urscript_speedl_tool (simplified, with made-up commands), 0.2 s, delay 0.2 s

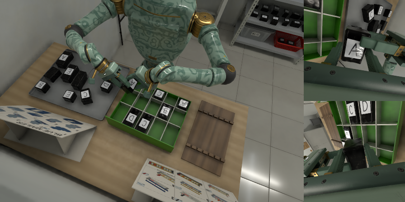R -101 681 465, 66 70 -27, -65 71 26, 46. L -61 675 478, -65 72 26, -67 -70 26, 56. Base. Camera 880, 4 87 49, 100 -4 0

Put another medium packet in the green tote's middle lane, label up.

right: speedl(in_tool([0.001, -0.001, -0.002, 0.00, 0.00, 0.00]), a=5)
right: rq_move(112)
left: speedl(in_tool([0.000, 0.000, 0.000, 0.00, 0.00, 0.00]), a=5)
left: rq_move(132)
set_base([0.000, 0.000, 0.00])
